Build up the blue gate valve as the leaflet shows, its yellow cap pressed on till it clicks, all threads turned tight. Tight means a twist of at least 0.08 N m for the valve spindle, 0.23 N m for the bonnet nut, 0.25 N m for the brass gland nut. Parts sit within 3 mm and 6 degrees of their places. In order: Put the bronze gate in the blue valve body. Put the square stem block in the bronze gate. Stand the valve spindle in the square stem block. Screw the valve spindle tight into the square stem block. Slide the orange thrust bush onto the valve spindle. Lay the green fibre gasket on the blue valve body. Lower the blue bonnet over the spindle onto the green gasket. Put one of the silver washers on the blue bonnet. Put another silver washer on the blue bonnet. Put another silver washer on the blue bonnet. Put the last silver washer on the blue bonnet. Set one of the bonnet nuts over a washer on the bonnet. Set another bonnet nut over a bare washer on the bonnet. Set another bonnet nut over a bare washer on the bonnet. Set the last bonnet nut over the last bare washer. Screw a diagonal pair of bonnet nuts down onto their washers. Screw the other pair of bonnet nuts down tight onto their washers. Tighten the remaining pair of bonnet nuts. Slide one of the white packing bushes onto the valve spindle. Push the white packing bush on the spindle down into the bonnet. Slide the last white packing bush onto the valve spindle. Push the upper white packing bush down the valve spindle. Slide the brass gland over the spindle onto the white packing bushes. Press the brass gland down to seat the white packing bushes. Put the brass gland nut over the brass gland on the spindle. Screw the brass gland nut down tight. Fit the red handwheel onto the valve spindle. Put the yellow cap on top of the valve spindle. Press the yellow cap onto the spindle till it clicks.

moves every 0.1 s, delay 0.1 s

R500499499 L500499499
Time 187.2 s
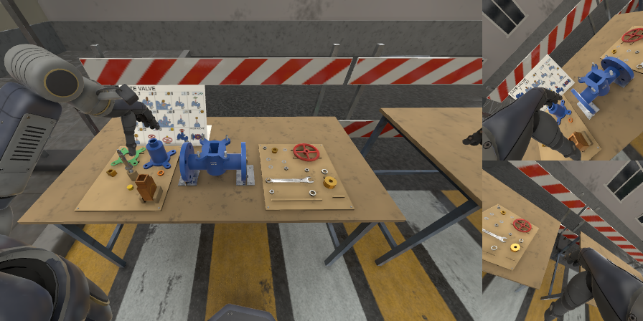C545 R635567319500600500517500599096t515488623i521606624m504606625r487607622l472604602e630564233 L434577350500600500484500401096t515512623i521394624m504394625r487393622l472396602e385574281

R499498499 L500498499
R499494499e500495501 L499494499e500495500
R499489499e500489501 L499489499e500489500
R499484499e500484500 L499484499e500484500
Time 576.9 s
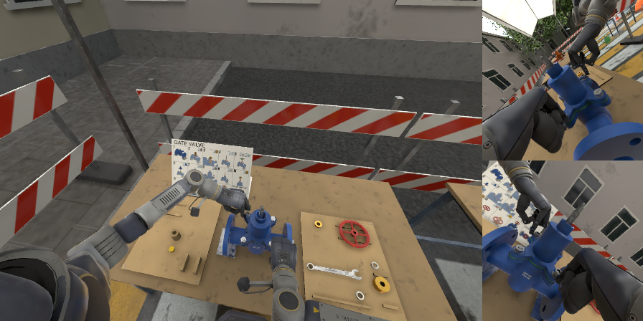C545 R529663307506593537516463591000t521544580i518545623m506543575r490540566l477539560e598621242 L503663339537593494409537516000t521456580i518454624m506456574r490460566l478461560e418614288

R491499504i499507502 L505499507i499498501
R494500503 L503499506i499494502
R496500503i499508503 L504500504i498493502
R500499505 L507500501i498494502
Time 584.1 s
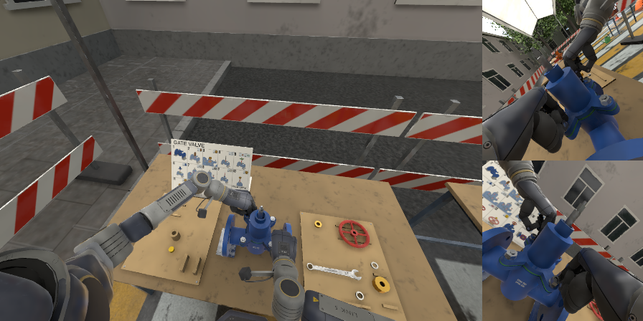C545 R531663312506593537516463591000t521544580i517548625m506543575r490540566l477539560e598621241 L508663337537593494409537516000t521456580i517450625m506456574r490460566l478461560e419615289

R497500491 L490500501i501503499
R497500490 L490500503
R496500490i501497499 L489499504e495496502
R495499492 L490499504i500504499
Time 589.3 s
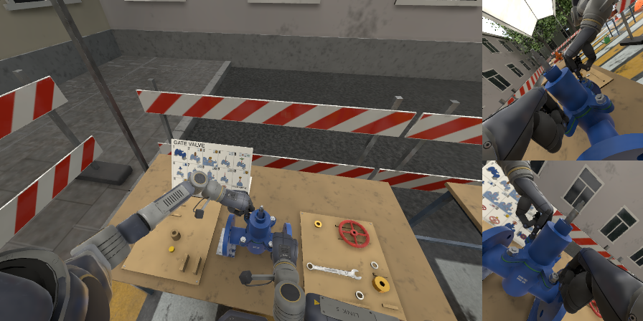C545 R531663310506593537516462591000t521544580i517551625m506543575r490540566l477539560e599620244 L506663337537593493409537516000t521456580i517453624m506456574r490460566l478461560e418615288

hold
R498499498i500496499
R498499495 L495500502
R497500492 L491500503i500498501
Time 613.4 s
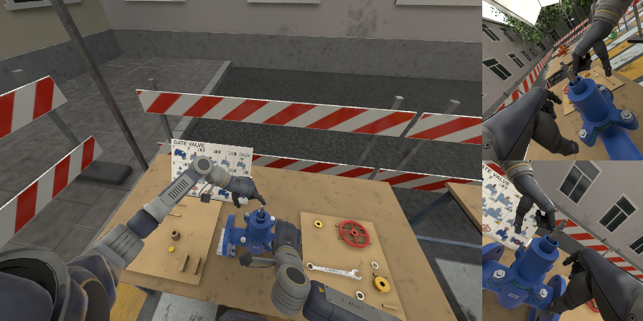C545 R531652313502595531529470591053t515499625i515592626m506543575r490540566l479539560e594623241 L510649342530595491405530504055t515501624i515405625m506456574r490460566l479461560e425617290

R496507498493518516500t500509491i501488483 L497492496488481511500t501488483i501513483
R496507497495518516500t501512483i501490484 L498495497486480510500t501491486i501510488
R497506497497517514500t501509485i501491491 L497500497486480508500t501489491i502510494
R498505498498514511500t501510491i501490498 L497513497488483506500t501489497i502510499
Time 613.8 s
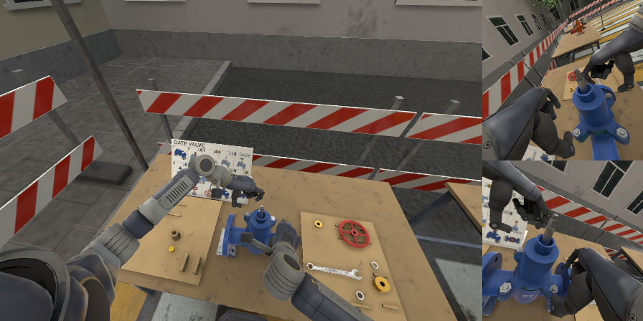C545 R529654312488596523554487583037t515509619i516579612m506543575r490540566l479539560e584630235 L508647341519597483404515476033t516487612i515421611m506456574r490460566l479461560e423616290

R498505498499510509500t501510497i501495500 L498527497490487504500t501494499i501505500
R499507498500506505500t501510499i501495500 L499530498494492502500i500504500e503506494
R500509498500503502500t499500499i500499499r500500499 L500524499t500501500
R500508499500501501500t500501499i501495498m500500498r500500498l500500498 L500514499t499500500
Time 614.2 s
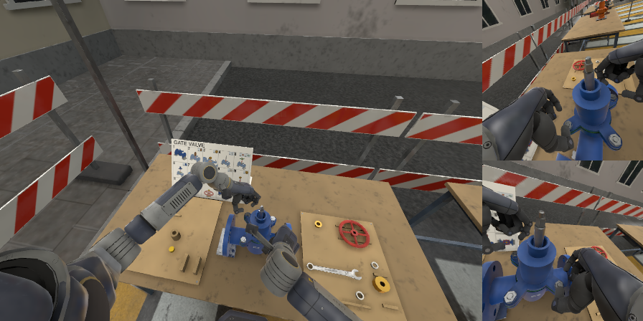C545 R527658311477594524571499571018t517524607i517570608m506543575r490540566l479539560e580631233 L507656340517594470412501452018t517476606i517431608m506456574r490460566l479461560e424618287

R500505499t500499500i500498500m500501500r500500499l500500499 L500506499t500497500
Rt501503500r500500501 L500502499t500498499i501503499l500500499
Ri500499500m500500501r500500501 Lt501493498i502509497m500500498r500500498l500500498
Rt500507498i501493498m500500498r500500498l500500499 Lt500498499i500502499m501500500r501500500l500500499
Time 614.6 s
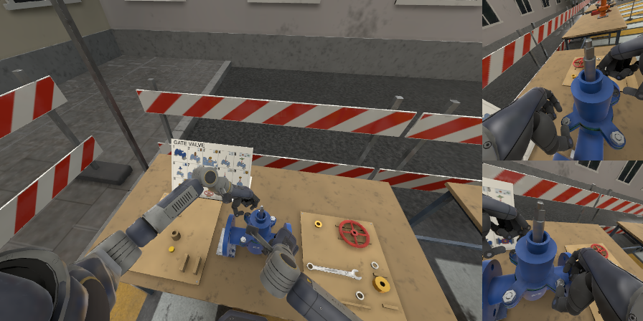C545 R527660311476594525571500570016t517524606i517567607m506544574r490540565l479539559e581631233 L507660340517594470412501452015t517475606i517433608m506456574r490460566l479461560e424619286

Rt500501500i500499500m500499500r500500499l500500501 Lt500500501i499497501m500500501r500500501l501500500
Ri500502501r500500501
Rt500498501m500500501 Lt500501501
Rr500500501
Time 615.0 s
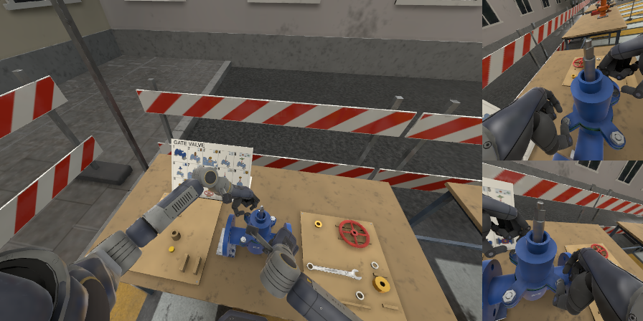C545 R527660311476594525571500570011t517527606i518565607m507543574r490540565l478539559e581631233 L507660340517594470412501452013t517473606i517434608m506456574r490460566l479461559e424619286

hold
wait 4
R500505499 L500505499
R500510499 L500510499
R501511499 L500511499
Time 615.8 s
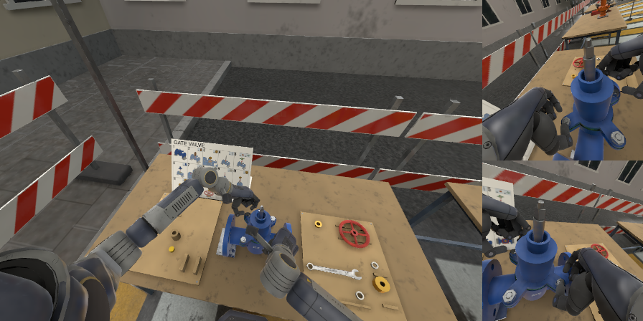C545 R527661311476594525571500570013t517527606i518567608m507543574r490540566l478539560e581631233 L507661340517594470412501452014t517473607i517433608m506456575r490460566l479461559e424619286

R501510499 L500509499
R500508499 L500507499
R499504499 L500505499
R500502498
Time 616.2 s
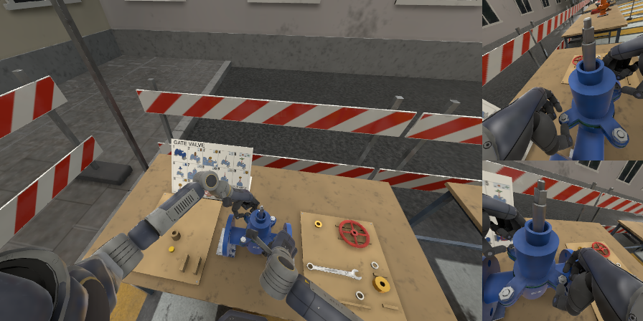C545 R527666311476594525571500570013t517527606i518567608m507543574r490540566l478539560e583630233 L507666340517594470412501452014t517473607i517433608m506456575r490460566l479461559e425620285

hold
hold
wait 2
Rt500505500i500495500 Lt501495500i501505500
hold
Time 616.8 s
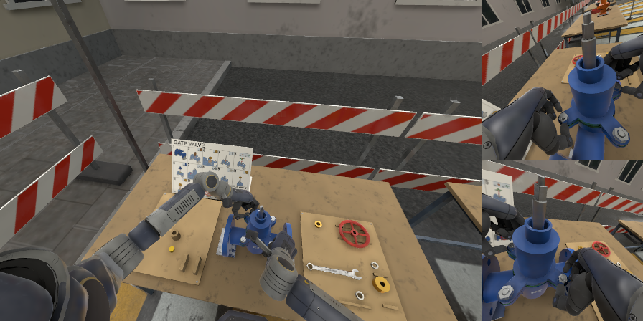C545 R527666311476594525571500570013t517527606i518566608m507543574r490540566l478539560e583630234 L507666340517594470412501452014t517473607i517433608m506456575r490460566l479461559e425620285

R500499499i500495500 Lt500496500i500505500
Rt500502500i500495500 Lt500498500i500505500
Rt500502500i500495500 Li501505500
Rt500498500i500499500 Lt500501500i500501500
Rt501510494i502489493m500500499r500500498l501500498 Lt501490494i502511493m500500498r500500498l500500499
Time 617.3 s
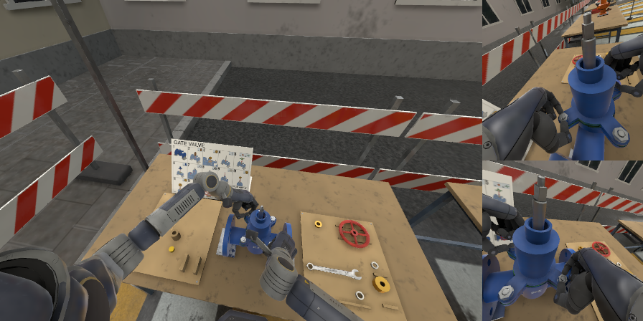C545 R527666311476594525571500570005t517531607i518560608m507543574r490540566l478539560e583630234 L507666340517594470412501452006t518468607i518439609m506456574r490460566l479461559e425620285

R499500499t503522486i505479485m500500497r500500497 Lt503478486i505521484m500500497r500500497l500500498
Rt505530479i507473477r500500497l501500497 Lt504471479i507527477m500500497l501500497
Rm500500497r500500497 Lt504471480m500500497r500500497
Rt505531478i508471476m500500497r500500497l501500497 Lt504470478i507529476m500500497r500500497l501499497
Rm500500497r500500497 Lm500500497r500500497
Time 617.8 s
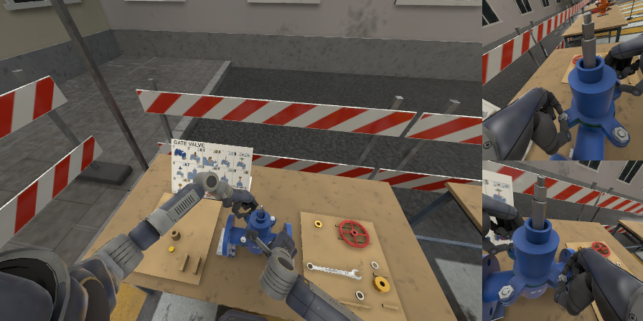C545 R527666311476594525571500570004t517533606i518560608m507544571r490540563l479539557e583630234 L507666340517594470412501452004t518467606i518439608m506456571r490460563l479461557e425620285

Ri508470475m500500497r500500497l500501498 Lm500500497r500500497l500500498
Rt505530477m500500497r500501497l500500498 Li507530475m500500497r500499497l500500498
R500500500500505500500 L501500499500505501500
R499500500500515500500m500500497r500501498l500501498 L502500500500514501500m500500497r500499498l500499498
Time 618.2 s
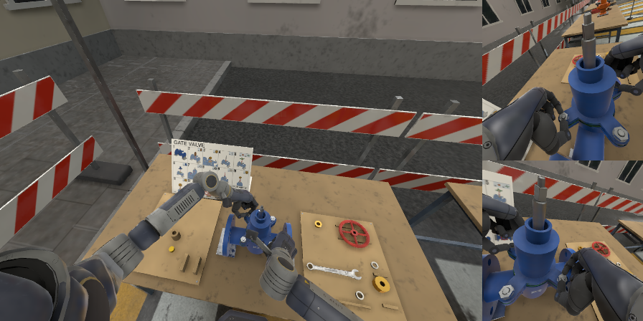C545 R527666311476594525571500570004t517534607i518561608m507544567r490540559l479540554e583630234 L507666340517594470412501452004t518466606i518439608m506456567r490460559l479460554e425620285

R499500500500521500500 L502500500500521500500
R499500500500522500500 L502500499500523500500
R499500500500518500500m500501498r500501499l500501499 L502500499500518500500m500499498r500499499l500499499
hold
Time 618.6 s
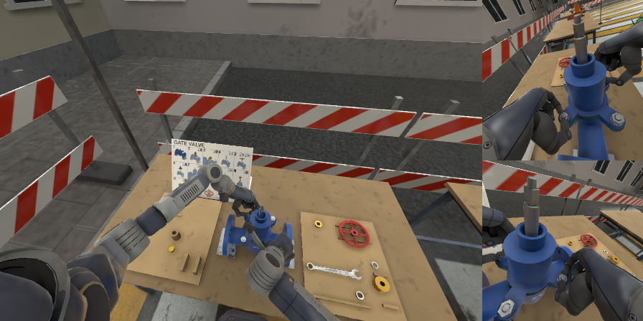C545 R527666311483594530587500549003t517534607i518561608m507544564r490541557l478541552e568634230 L507666340507594467403500478003t519466607i518439608m506456564r490459557l479459552e429615295

L501500499500502500500
Ri508469474r499501499 Lr499499499
hold
hold
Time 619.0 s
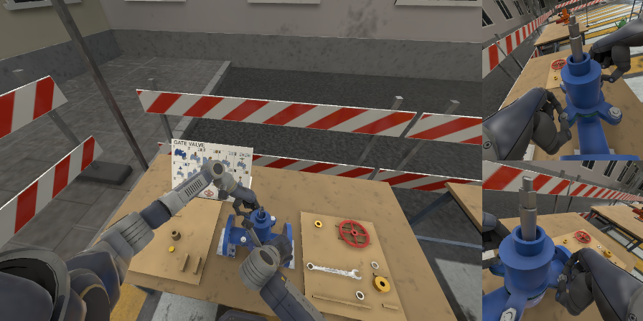C545 R527666311486594531591500542004t516534606i518561608m507545563r490542556l478541551e563635228 L507666340505594466401500485004t519466607i518439608m506455563r490458556l478458551e431614297

R500500500500510500500 L501500499500506500500
R500500500500519500500 L502500499500513500500
R500500500500522500500e448497491 L502500499500515500500
R500500499500521500500 L502500498500514500500
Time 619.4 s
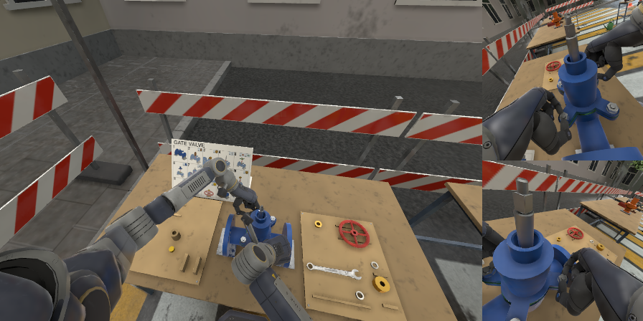C545 R527666311491594533597500525004t515534606i518561609m507545563r490542556l478541551e552635225 L507666340501594466400500498004t519466607i518439608m506455563r490458556l478458551e433612300

R500500499501513500500 L501500498500509500500
R500500499501505500500
R501500499500501500500
hold
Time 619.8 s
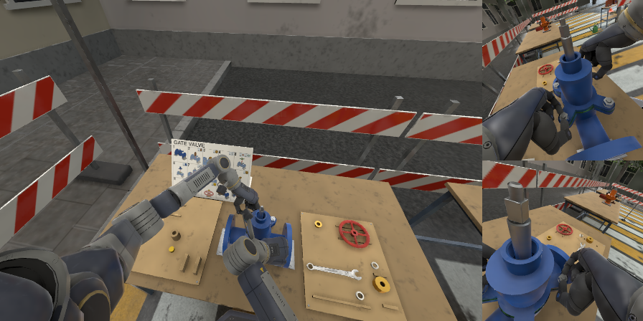C545 R527666311497594534600500509004t515535606i518562609m507545563r490542556l478541551e540634224 L507666340497594466400500508004t519466607i518439608m506455563r490458556l478458551e437609303

hold
Rt504516491i504481489 L501500498500505500500
Rt500499500i500499500 L502500498500510500500
Rt500499500i500502500
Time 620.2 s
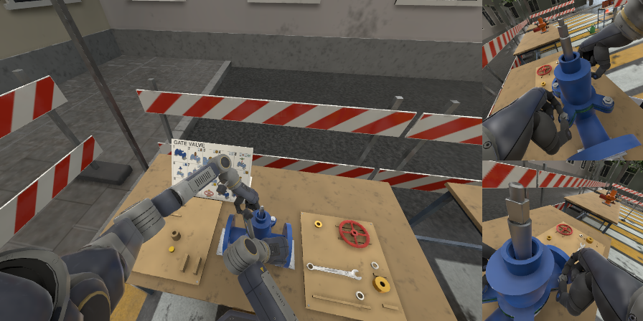C545 R527666311497594534600500509004t515534606i518561609m507545563r490542556l478541551e540634224 L507666340496594466401500511004t519466607i518439608m506455563r490458556l478458551e438609304

Rt500497500i500503500 L501500498500503500500
Rt500496500i500505500
Rt501493502i500505500m500499503r500499502l500499502
Rt502495500i500503499m500499506r501497503l500499504
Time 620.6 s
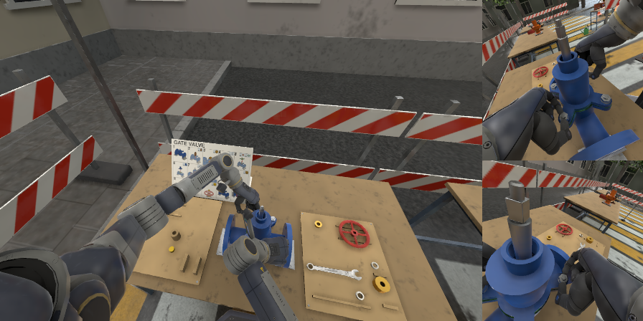C545 R527666311497594534600500509009t515530606i518565609m507545563r490542556l478541551e540634224 L507666340494594466401500517004t519466607i518439608m506455563r490458556l478458551e440608305

Rm500500507r500499506l500499503
Rt501500499i499500499m500500506r500499504l501498503
Rm500500505l501498503
Rm500500504r500500502l501499503
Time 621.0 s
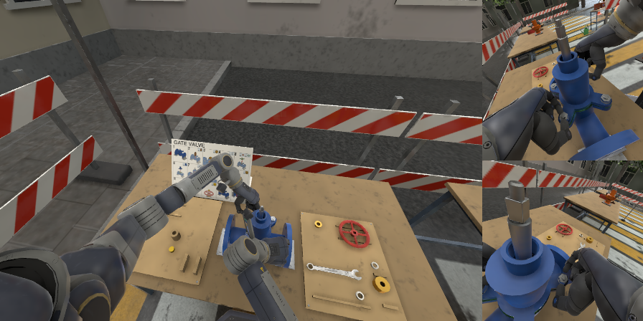C545 R527666311497594534600500509014t517527606i517567608m507544571r490540562l478539556e540634224 L507666340494594466401500517004t519466607i518439608m506455563r490458556l478458551e440608305

Rr500500502
Rr500500502l500500502
Rr500500502
Rr500500502
hold
R501500499
R502500499
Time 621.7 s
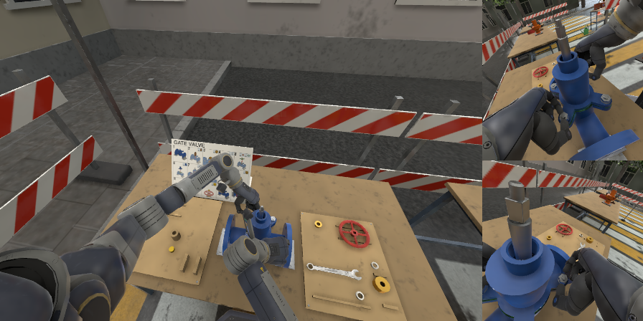C545 R527666311497594534600500509014t517527606i517567608m507544574r490540566l478538559e540634224 L507666340494594466401500517004t519466607i518439608m506455563r490458556l478458551e440608305

hold
hold
hold
R501500499500483500500 Lt500484490i504518489
R502500499500467500500 Lt500501500i500501500
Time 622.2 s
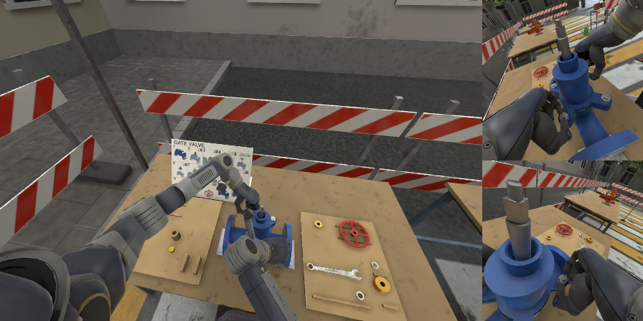C545 R528666311497594534600500509014t517527606i517567608m507544574r490540566l478538559e540634224 L507666340494594466401500517004t519466607i518439608m506455563r490458556l478458551e440608305

R503499500501460500500e594497521 Lt500502500i500499500
R502499501500456501500 Lt500503500i500497500
R502500499499454500500e585472519 L499500499501491500500t500504501i499495500e489504494
R500499499500453500500 L498500499501475500500t499506500i499495500m500501503r500501502l500501501
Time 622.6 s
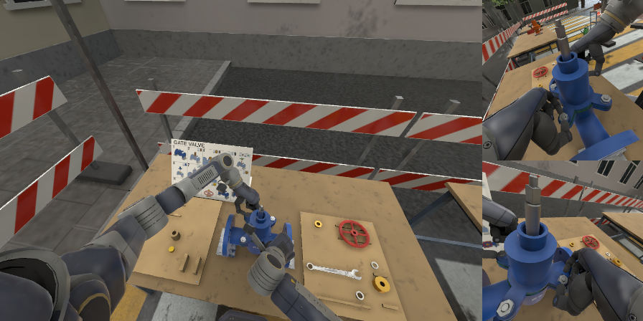C545 R527666312481594529583499555014t517527606i517567608m507544574r490540566l478538559e577632232 L507666340494594466402500517006t519468607i518438608m506455563r490458556l478458551e439608305

R500499498500464501500 L497500499500465500500m500501507r501503503l501503503
R500498498500483501500 L496499498500462500500t499502499m500502507r500501506l501502505e473524462
L497499498500462500500t499500499m500500506r500501504e479523460
L498499498500462499500i500500499m500500505r500500503l500500502
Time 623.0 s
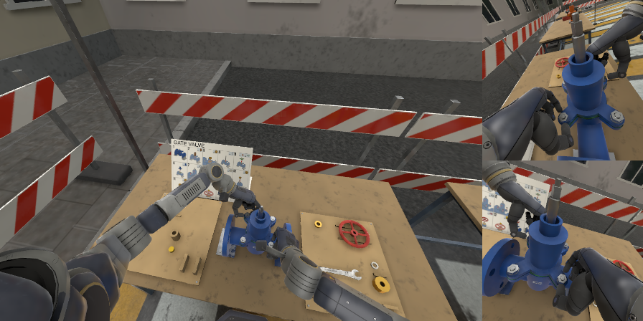C545 R527666311468594513538500593014t517527606i517567608m507544574r490540566l478538559e600620237 L507667340509594467404499471014t518474607i517433608m506457569r490460560l479461554e427616292

L498499498500461500500r500500502l500500502
L499499498500461500500r500500502
L500499498500471500500m500500501r500500502
L500499499500487500500r500500502l500500502
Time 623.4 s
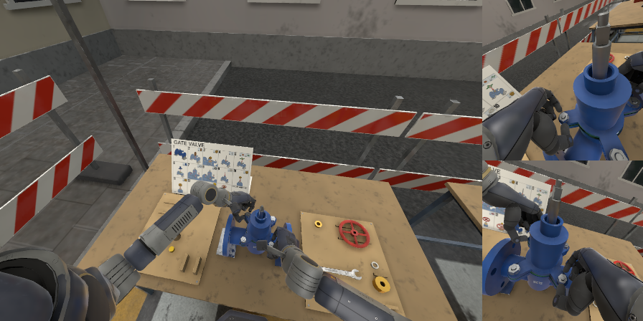C545 R527666311468594513538500593014t517527606i517567608m507544574r490540566l478538559e601620237 L507666340525594476432500427014t518474606i517433608m506457573r490460563l478461557e426627272

L499500500500497501500r500500502
hold
Ll501500501
L500500498
